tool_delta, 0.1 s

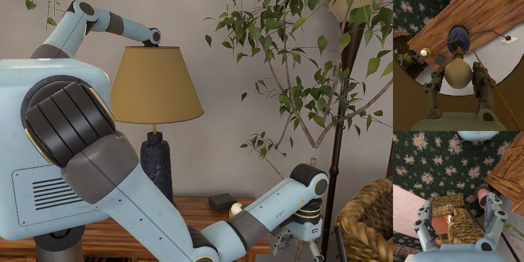R 256 542 707, -1 100 -1, -47 0 88, 104. L -181 228 1438, 3 100 3, -80 0 60, 60. Camera 812, 0 27 96, 100 -1 0

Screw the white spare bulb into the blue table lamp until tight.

R500500500 L500500500500500500492
